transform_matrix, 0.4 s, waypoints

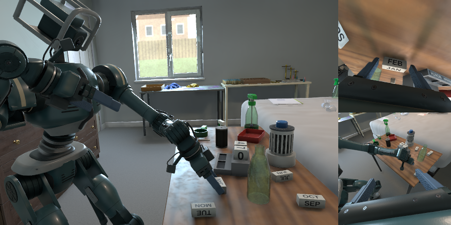R 383 -172 309, 23 81 -55, 97 -21 9, 110. L 587 84 25, 47 29 -83, -52 85 0, 83. Base. Camera 802 -580 401, -48 85 -20, 88 48 -5
right matrix: 0.038 0.974 0.225 0.383 0.556 -0.208 0.805 -0.172 0.831 0.095 -0.549 0.309; gripper: 0.110
left matrix: -0.710 -0.521 0.474 0.587 -0.432 0.854 0.291 0.084 -0.556 0.001 -0.831 0.025; gripper: 0.083
base: 0.000 0.000 0.000

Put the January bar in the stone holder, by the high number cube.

right matrix: 0.038 0.974 0.225 0.383 0.555 -0.208 0.805 -0.172 0.831 0.095 -0.549 0.309
left matrix: -0.705 -0.527 0.474 0.589 -0.433 0.850 0.300 0.085 -0.561 0.006 -0.828 0.021
